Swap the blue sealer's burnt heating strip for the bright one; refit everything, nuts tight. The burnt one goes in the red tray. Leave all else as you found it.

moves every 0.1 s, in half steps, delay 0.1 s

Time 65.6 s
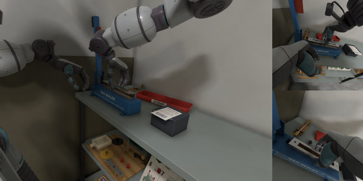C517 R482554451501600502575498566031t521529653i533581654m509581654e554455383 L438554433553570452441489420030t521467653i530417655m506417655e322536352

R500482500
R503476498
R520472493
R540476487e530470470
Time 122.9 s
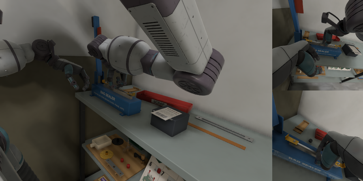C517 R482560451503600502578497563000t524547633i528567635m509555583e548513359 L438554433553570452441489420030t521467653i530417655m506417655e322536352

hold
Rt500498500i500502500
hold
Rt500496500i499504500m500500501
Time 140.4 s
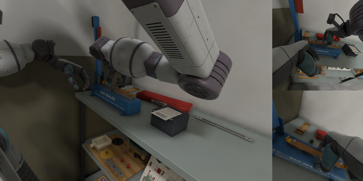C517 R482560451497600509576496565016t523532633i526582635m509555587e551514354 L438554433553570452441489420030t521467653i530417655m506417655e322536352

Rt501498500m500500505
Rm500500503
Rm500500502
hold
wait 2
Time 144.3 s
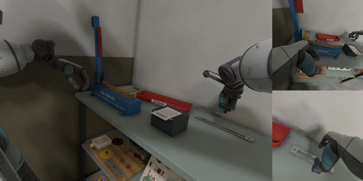C517 R611570409500600505576497565028t524525633i525592636m509555593e581486279 L438554433553570452441489420030t521467653i530417655m506417655e322536352

R499538498
R498516501
hold
hold
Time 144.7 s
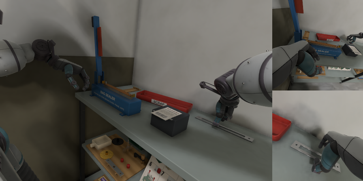C517 R610578409501600505576496565028t524525633i525592636m509555593e580488280 L438554433553570452441489420030t521467653i530417655m506417655e322536352

hold
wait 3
R502504499
R503510500
R503520500
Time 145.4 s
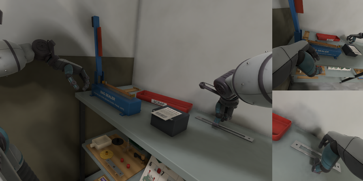C517 R610579409501600505576496565028t524525633i525592636m509555593e580489280 L438554433553570452441489420030t521467653i530417655m506417655e322536352

R500524500
R500522500
R500516500
hold
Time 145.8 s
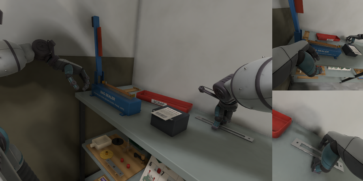C517 R611582410501600505576496565028t524525633i525592635m509555593e580491281 L438554433553570452441489420030t521467653i530417655m506417655e322536352

hold
Ri499500500
Rt500503501i500496500
Rt500505501i500495500
Ri501495500
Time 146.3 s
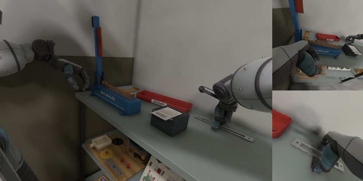C517 R611582410501600505576496565027t524525633i525590635m509555593e580491281 L438554433553570452441489420030t521467653i530417655m506417655e322536352

Rt500504500i501495500
Rt500503500i501495500
Rt500503500i500495500
Rt500503500i500495500
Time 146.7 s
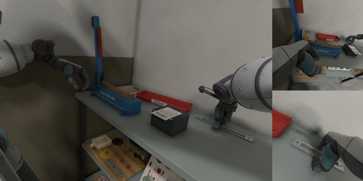C517 R610582409501600505576496565020t524529633i526584635m509555593e580491281 L438554433553570452441489420030t521467653i530417655m506417655e322536352

Rt500503500i500495500
Rt500499500i500499500
Rt500502500i500498499m500500498
Rt500502499m500499496
Rt500503500i500497499
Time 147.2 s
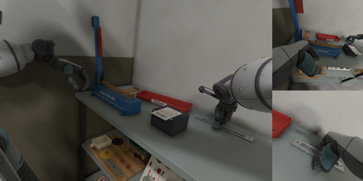C517 R611582410501600505576496565017t524531633i526582635m509554591e580491281 L438554433553570452441489420030t521467653i530417655m506417655e322536352

Rm500500496
Ri501495499m500500496
hold
Rt500502499i501494498m500500496
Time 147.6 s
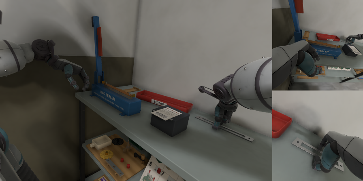C517 R611582410501600505576496565016t524532633i526582636m509554586e580491281 L438554433553570452441489420030t521467653i530417655m506417655e322536352

hold
hold
Rt500503499m500501497
R500502500
R500496500
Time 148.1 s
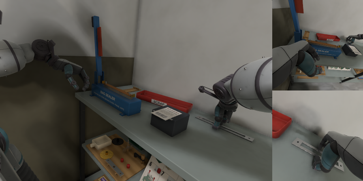C517 R611582410501600505576496565016t524532633i526582636m509555582e580491281 L438554433553570452441489420030t521467653i530417655m506417655e322536352

R502490499i501493497m500501497
R502484499
R499480498e506484498
R497484500
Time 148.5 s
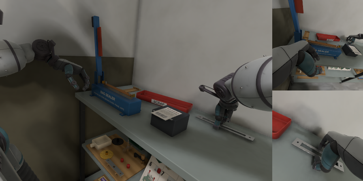C517 R611580410501600505576496565017t524532634i526582635m509556579e580489280 L439554433553570452441489420030t521467653i530417655m506417655e322536352

R500488500
R501492502
hold
hold
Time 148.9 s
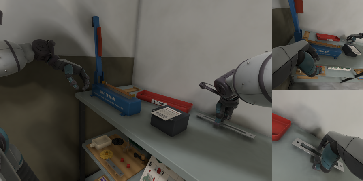C517 R611577410501600505576496565017t524532634i526582635m509556579e581488280 L438554433553570452441489420030t521467653i530417655m506417655e322536352

R499500498
hold
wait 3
R500492500
R500480500
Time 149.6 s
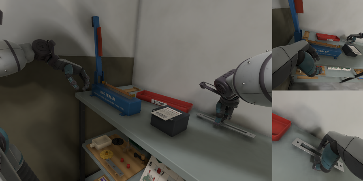C517 R611577409501600505576496565017t524532634i526582635m509556579e581488280 L438554433553570452441489420030t521467653i530417655m506417655e322536352

R500456500
R500436500
R500412500
R496400501498498501500e513452488
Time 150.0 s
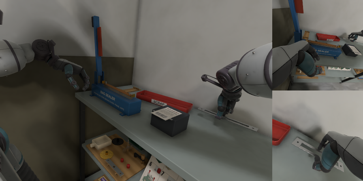C517 R611562409501600505576496565017t524532634i526582635m509556579e582483277 L438554433553570452441489420030t521467653i530417655m506417655e322536352

R478406507t500504498i501494498e511456494
R458424514e508472504
R426458525e505496516
R404484532e503512530
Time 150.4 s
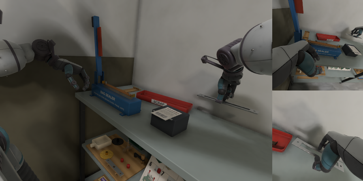C517 R603550412501600505575496566017t524532634i526582636m509556579e584477277 L438554433553570452441489420030t521467653i530417655m506417655e322536352

R389496539e500520540
R387496540e499522546
R386500538e499526551
R385502537500498500500e498528557
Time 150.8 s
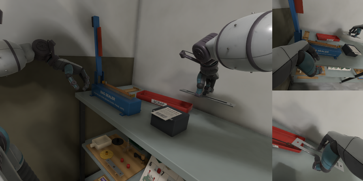C517 R577549420501600505575496566017t524532634i526582636m509556579e583482286 L438554433553570452441489420030t521467653i530417655m506417655e322536352

R386500538e495528564
R386500538e492530569
R386500538e488532574
R385498540500498503500e486532578
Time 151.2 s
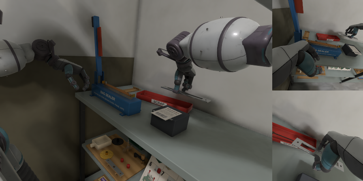C517 R554549428501600505575496566017t524532634i526582636m509556579e582488300 L438554433553570452441489420030t521467653i530417655m506417655e322536352

R386500538e483534583
R385500537e478534587
R386500538e471534592
R386498538e467532592
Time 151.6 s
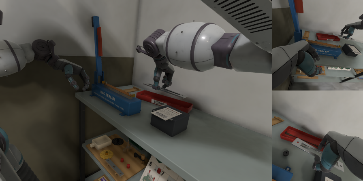C517 R534549435500600506574496567017t524532634i526582636m509556579e578495317 L438554433553570452441489420030t521467653i530417655m506417655e322536352

R385500537500498500500e461532595
R386498538e457532595
R386500538e451530597
R386502538e445530597
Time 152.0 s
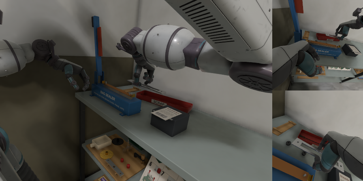C517 R508549443500600506574496567017t524532634i526582636m509556579e569501336 L438554433553570452441489420030t521467653i530417655m506417655e322536352

R386500538500498500500e438528594
R388500537e436526591
R395502534e437522580
R412508529e442520566
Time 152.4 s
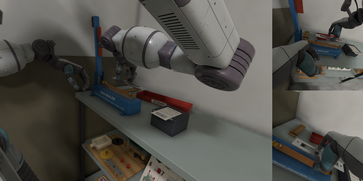C517 R488549450500600505573497568017t524532634i526582636m509556579e556507354 L438554433553570452441489420030t521467653i530417655m506417655e322536352

R442516519e459516541
R467526510
R490524503
R497516500501498502500
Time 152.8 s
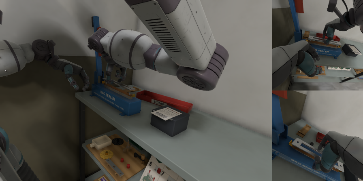C517 R480553453500600505573497568017t524532634i526582636m509556579e550510360 L438554433553570452441489420030t521467653i530417655m506417655e322536352

hold
hold
hold
hold
hold
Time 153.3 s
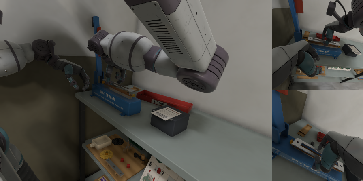C517 R480554453499600506573497568017t524532634i526582636m509556579e550510359 L438554433553570452441489420030t521467653i530417655m506417655e322536352

hold
R500500500
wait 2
R501504502499502498500
R501508502t499504497
R500508500
R500504500
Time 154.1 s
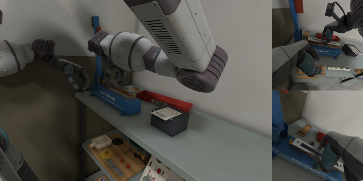C517 R480555453500600505574497568017t524532634i526582636m509556579e550511359 L438554433553570452441489420030t521467653i530417655m506417655e322536352

R500504500
R500506500
hold
R500502500
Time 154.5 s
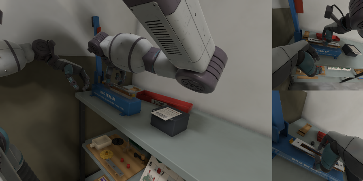C517 R480556453500600505574496568017t524532633i526582636m509556579e549511359 L438554433553570452441489420030t521467653i530417655m506417655e322536352

R500502500
R500502500500504500500
hold
R499500498500500500500
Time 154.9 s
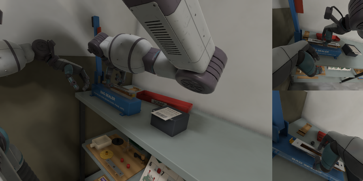C517 R480557453500600505575497566017t524532633i526582636m509556579e549512359 L438554433553570452441489420030t521467653i530417655m506417655e322536352

hold
R500500500
hold
hold
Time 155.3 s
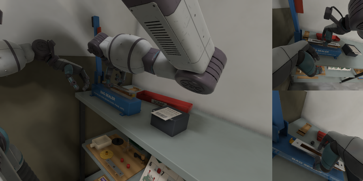C517 R480557453500600505574496567017t524532633i526582636m509556579e549512359 L438554433553570452441489420030t521467653i530417655m506417655e322536352

hold
R497500500
R497500500500502500500
hold
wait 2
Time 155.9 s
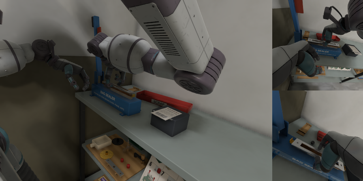C517 R480557453500600505575496566017t524532633i526582636m509556579e549512359 L438554433553570452441489420030t521467653i530417655m506417655e322536352

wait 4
R500504500
R500508500501500502500
R500512497
R502510499502500503500t500503498i501495498
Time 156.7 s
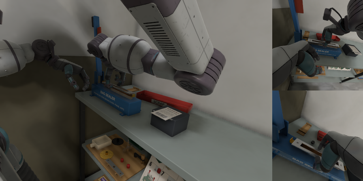C517 R480559453499600506575497566017t524532633i526583636m509556579e549513358 L438554433553570452441489420030t521467653i530417655m506417655e322536352

R500506500t500501499i500498499
R500502500t500499500i500501500
Re501494504
Rt500498500i500501500
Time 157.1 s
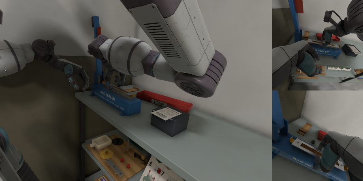C517 R480559453498600507575497566018t524532633i526583636m509556579e549513357 L438554433553570452441489420030t521467653i530417655m506417655e322536352

Rt500498500i500502500
Rt500496500i499505500m500499505
Rt500493500i499508499m500500507
Rt500495500m500500507
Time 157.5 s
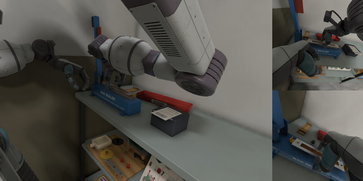C517 R480559453498600506575497566024t524527633i525588636m509555583e549513358 L438554433553570452441489420030t521467653i530417655m506417655e322536352

Rm500500507
Rm500499506
Rm500499506
hold
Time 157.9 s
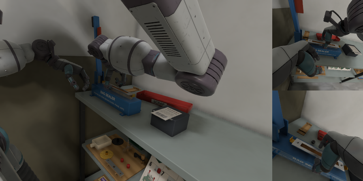C517 R480559453498600506575497566028t524525633i525592635m509555591e549513358 L438554433553570452441489420030t521467653i530417655m506417655e322536352

hold
R500488500
R500474500
R500462500500498500500
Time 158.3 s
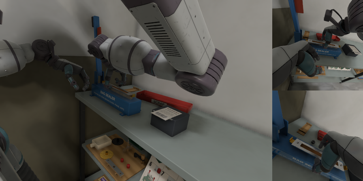C517 R480557453498600507575497566028t524525633i525592635m509554593e549512358 L438554433553570452441489420030t521467653i530417655m506417655e322536352

R500464500499494498500
R500476500
hold
hold
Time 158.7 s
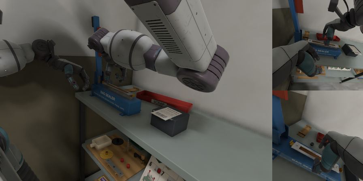C517 R480552453499600506573497568028t524525633i525592635m509554593e550510359 L438554433553570452441489420030t521467653i530417655m506417655e322536352

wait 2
Rt501498504i500504506m499500505
Rt501488515i501516516m498506527
Rt500474519i504529518m498535552
Rt498467513i506530511m501565553
Rt499475505i504518503m502562533
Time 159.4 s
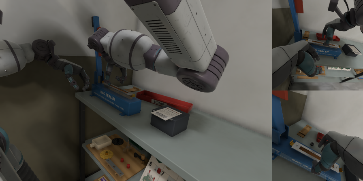C517 R480552453499600506573497568067t524506651i527616653m507571635e550510359 L438554433553570452441489420030t521467653i530417655m506417655e322536352

Rt498488500i506508499m502544509
Rt498495499m501520500
hold
Ri501501500
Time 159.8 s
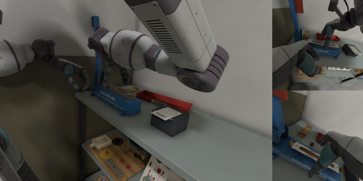C517 R480552453499600506573497568119t522487652i533629654m509629654e550510359 L438554433553570452441489420030t521467653i530417655m506417655e322536352

Rt500499500
R500494500e504492502
R500488500t500505501i500496501m500499500e505488504
R506478501500496500500t500509501i500493501m500495500e513484500
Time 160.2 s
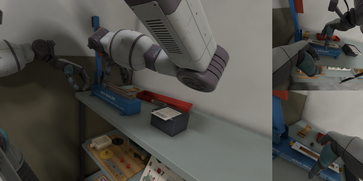C517 R480551453499600506573497568119t521486652i534630654m509630654e551509360 L438554433553570452441489420030t521467653i530417655m506417655e322536352

R513476500500490500500t500512501i500490500m500492500e521480492
R528480501500480500500t500512501i500490500m500490500e539472478
R540488503499470498500i500490500m500489500
R547498502497464500500i500490500m500489500
